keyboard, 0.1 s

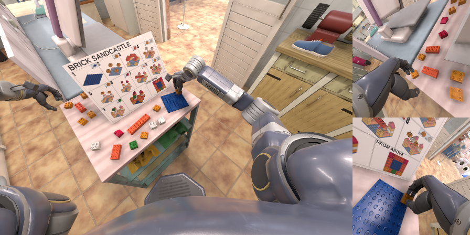R 13 495 515, 0 100 0, -38 0 92, 13, tips 15 33 123, 24 60 124, 6 62 124, -10 43 56, -22 41 51. L -575 444 363, 1 100 0, 20 0 -98, 49, tips 15 -15 124, 24 -78 125, 6 -79 125, -10 -40 66, -22 -39 60. Base. Camera 1389, 0 84 54, 100 0 0

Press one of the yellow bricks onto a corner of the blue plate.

R> x13 thumb 0 -4 2 index 1 3 1 middle 0 3 1 L> a7 f7 w13 q1 x1
